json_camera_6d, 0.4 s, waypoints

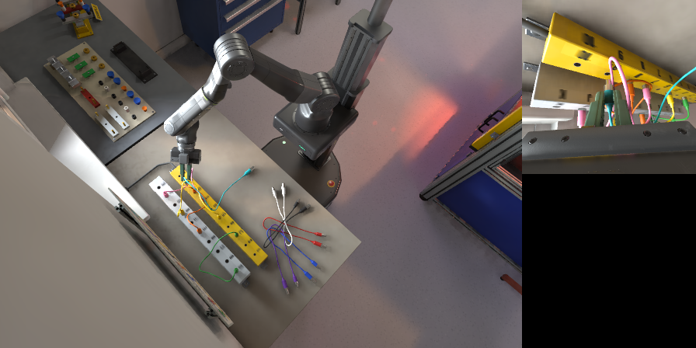R -302 17 1310, -10 92 37, 99 10 1, 13. Base. Camera 1302, 5 -40 -92
{"arm": {"position": [-0.302, 0.017, 1.310], "rotation": [0.027, -0.367, 0.930, 0.995, 0.100, 0.011], "gripper": 0.013}, "base": [0.000, 0.000, 0.000]}

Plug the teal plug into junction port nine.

{"arm": {"position": [-0.303, 0.021, 1.323], "rotation": [0.028, -0.367, 0.930, 0.995, 0.100, 0.010], "gripper": 0.000}, "base": [0.000, 0.000, 0.000]}
